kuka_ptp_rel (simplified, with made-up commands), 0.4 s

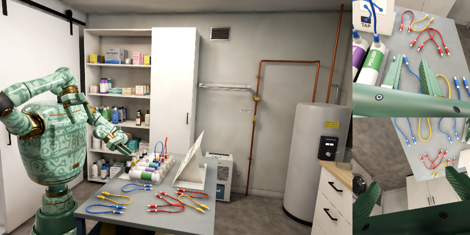R joints 141 53 -84 123 -114 127 -153, 370 -217 435, 42 -1 -91, 0 100 0, 110. L joints 62 14 -71 124 54 -139 -55, 488 22 205, 86 -1 -51, 0 -100 1, 29. Torso joints 349. Base. Camera 1051 -1112 642, -24 95 -17, 97 25 4

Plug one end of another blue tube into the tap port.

R: PTP_REL {A1 -0.04, A2 0.07, A3 -0.04, A4 -0.03, A5 -0.03, A6 -0.04, A7 -0.08}
L: PTP_REL {A1 0.04, A2 -0.04, A3 -0.03, A4 -0.11, A5 -0.02, A6 0.08, A7 -0.04}
SET_base({forward -7.7, left -86.8, turn_left 0.77})
